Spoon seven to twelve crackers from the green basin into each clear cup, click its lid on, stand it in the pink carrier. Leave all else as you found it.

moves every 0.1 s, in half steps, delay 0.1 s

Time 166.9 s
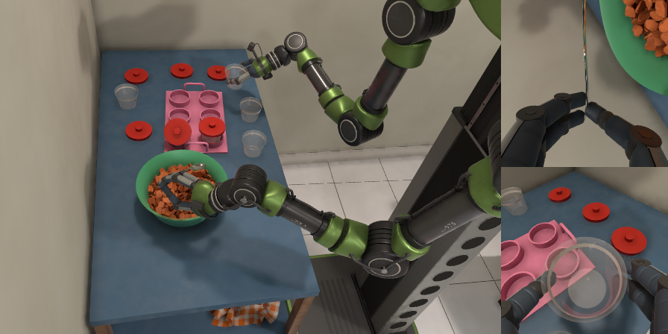C548 R515733560432565535545499589063t500460645i512540646m488539646e607713488 L473716423414520547498590457000t500509644i512495645m488495646e602709381

R447466351498474501500
R446470349498472501500
R446472349500472500500
R446476349501470502500
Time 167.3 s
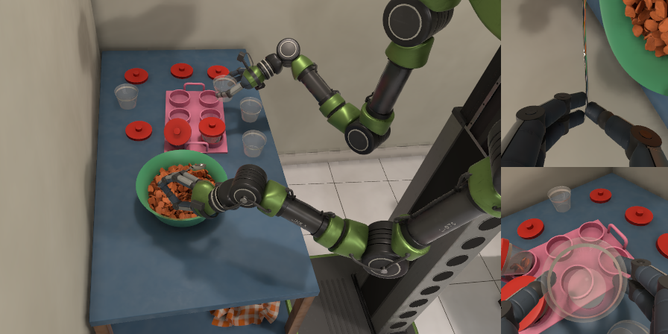C548 R505727535428565524532500595063t500460645i512540646m488538646e611713481 L473716423414520547498590457000t500509644i512495645m488495646e602709381

R446476349501470502500
R448480348498468501500
R451482350498468501500
R455484359498470501500
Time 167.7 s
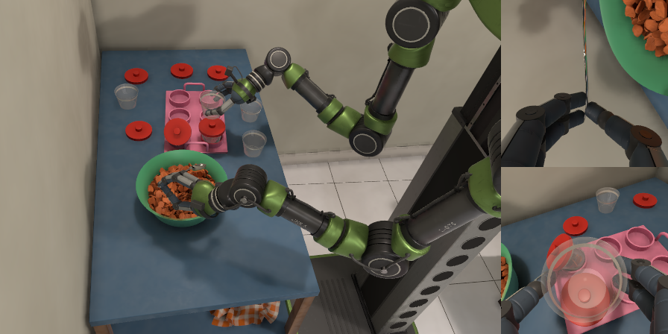C548 R496724509425565512515500599063t500460645i512540646m488538646e613713480 L473716423414520547498590457000t500509644i512495645m488495646e602709381

R460486372499474502500
R469490398501480502500
R478492425501486502500
R488494455
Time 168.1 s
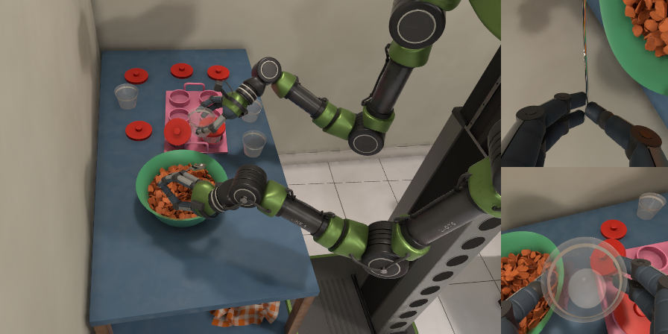C548 R490722488423564501502500600062t500460645i512540646m488538646e612713481 L473716423414520547498590457000t500509644i512495645m488495646e602709381

R496496478498496501500
hold
hold
R502498499500498500500
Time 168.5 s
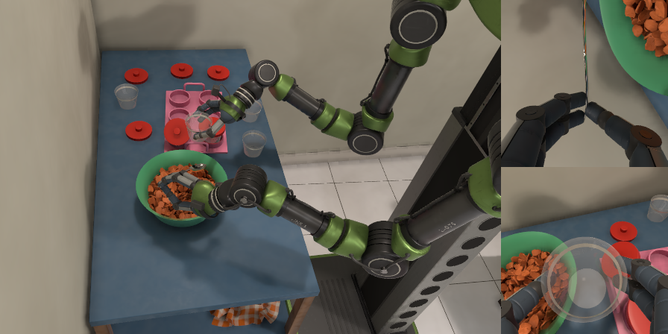C548 R489721484423564499499500600062t500460645i512540646m488538646e611713481 L473716423414520547498590457000t500509644i512495645m488495646e602709381

hold
hold
hold
B500498500
R502498499 B499493502
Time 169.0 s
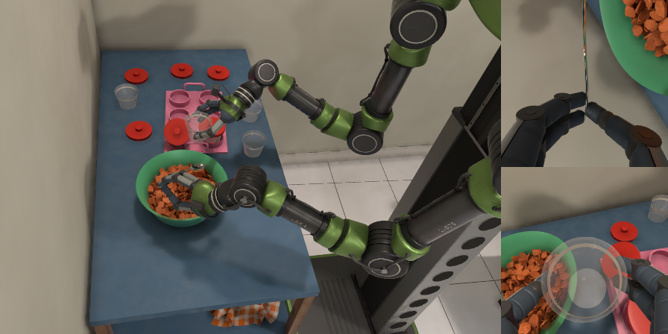C548 R489721484423564499498500600062t500460645i512540646m488538646e610713481 L473716423414520547498590457000t500509644i512495645m488495646e602709381

B498484504
B496475505
B495467507
B494460509
